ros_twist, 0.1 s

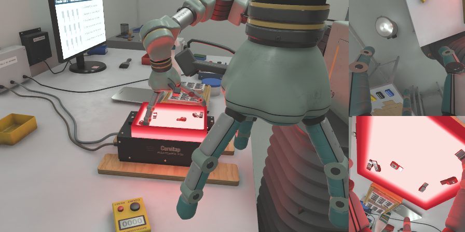R 525 -156 151, -14 -21 -97, 99 -7 -12, 142, tips 0 -109 127, 96 56 128, -95 55 129. L 399 390 326, 0 0 -100, 0 -100 0, 142, tips 0 82 147, 71 -41 147, -71 -41 147. Base. Camera 477 626 517, 4 -89 -45, -100 -5 2

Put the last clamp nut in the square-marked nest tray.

right_twist: {linear: {x: -0.036, y: -0.058, z: -0.002}, angular: {x: 0.00, y: 0.00, z: 0.00}}
right_gripper: {position: 0.142}
right_thumb: {thumb_x: 0.000, thumb_y: 0.000, thumb_z: 0.000}
right_index: {index_x: 0.000, index_y: 0.000, index_z: 0.000}
right_middle: {middle_x: 0.000, middle_y: 0.000, middle_z: 0.000}
left_twist: {linear: {x: 0.000, y: 0.000, z: 0.000}, angular: {x: 0.00, y: 0.00, z: 0.00}}
left_gripper: {position: 0.142}
left_thumb: {thumb_x: 0.000, thumb_y: 0.000, thumb_z: 0.000}
left_index: {index_x: 0.000, index_y: 0.000, index_z: 0.000}
left_middle: {middle_x: 0.000, middle_y: 0.000, middle_z: 0.000}
cmd_vel: {linear: {x: 0.000, y: 0.000}, angular: {z: 0.00}}
